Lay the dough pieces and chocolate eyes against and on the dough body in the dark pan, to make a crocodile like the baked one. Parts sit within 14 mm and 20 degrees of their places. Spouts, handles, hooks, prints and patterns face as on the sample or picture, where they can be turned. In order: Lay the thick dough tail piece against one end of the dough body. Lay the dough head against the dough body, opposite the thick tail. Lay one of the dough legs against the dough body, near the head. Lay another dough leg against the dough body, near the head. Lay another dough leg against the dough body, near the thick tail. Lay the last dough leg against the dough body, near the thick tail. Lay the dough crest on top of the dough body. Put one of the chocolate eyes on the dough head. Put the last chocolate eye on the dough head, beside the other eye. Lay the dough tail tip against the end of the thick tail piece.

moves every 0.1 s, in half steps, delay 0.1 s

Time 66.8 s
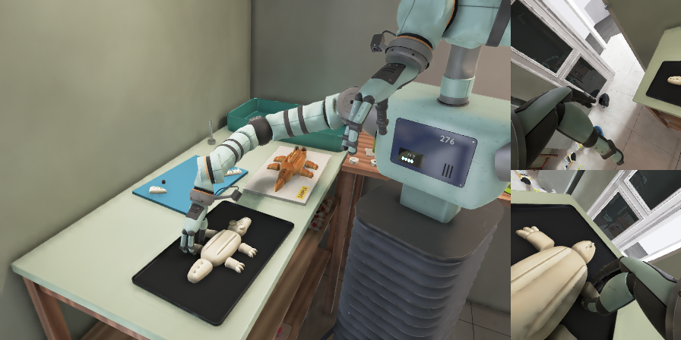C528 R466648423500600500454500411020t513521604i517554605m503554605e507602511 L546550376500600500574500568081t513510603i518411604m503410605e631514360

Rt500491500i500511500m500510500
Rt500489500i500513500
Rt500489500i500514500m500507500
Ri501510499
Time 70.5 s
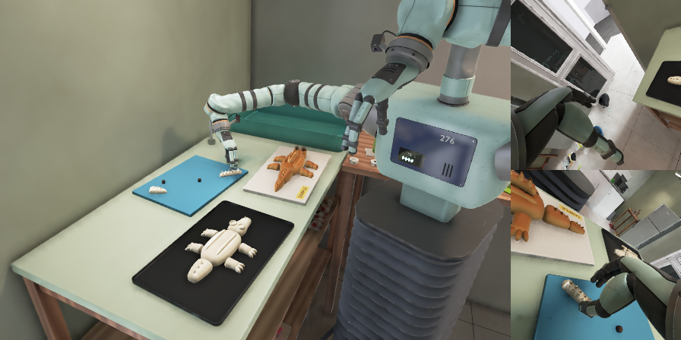C528 R482639522500600500539500408034t513516604i517562605m503563605e539586561 L546550376500600500574500568081t513510603i518411604m503410605e631515360

R504524498t500504500i500495500m500496500
R504516498t500504500i500495500m500496500
Rt500504500i500495500m500496500
Rt500504500i500495500m500496500
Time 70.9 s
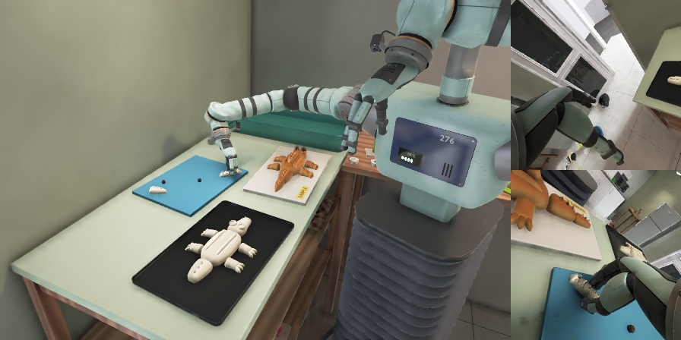C528 R482645522500600500539500408025t513520604i517556605m503559605e539589560 L546550377500600500574500568081t513510603i518411604m503410605e631515360

Rt500504500i500495500m500496500
Rt500504500i500495500m500496500
Rt500499500i500498500m500496500
Ri500500499m500496501
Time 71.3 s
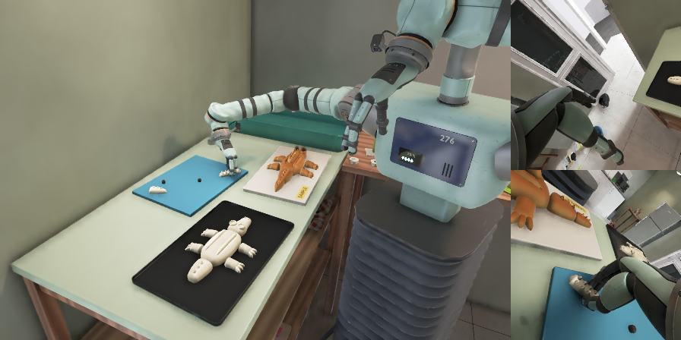C528 R482645522500600500539500408016t513523605i518551606m503552605e539590560 L546550376500600500574500568081t513510603i518411604m503410605e631515360

Rm500496500
R503484501m500495500
R502466499t500505499i500497500m500500499
R503446492t500509498i500494499m500499499
R504430479500496500500m500500499
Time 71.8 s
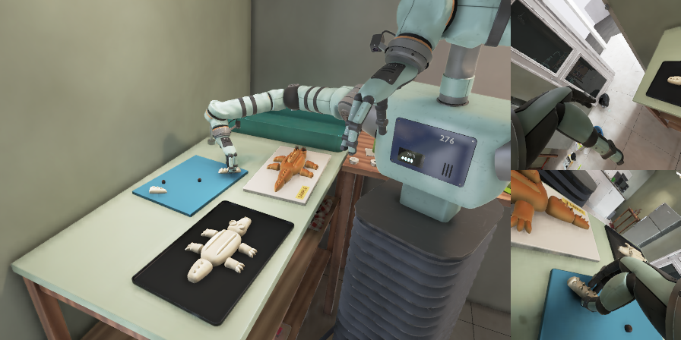C528 R482642522500600500539500408016t513522605i518551605m503550606e539588561 L546550377500600500574500568081t513510603i518411604m503410605e631515360

R505432450500490500500m500498499
R504444422500484500500m500497499
R502462406500478500500
R502478397500476500500
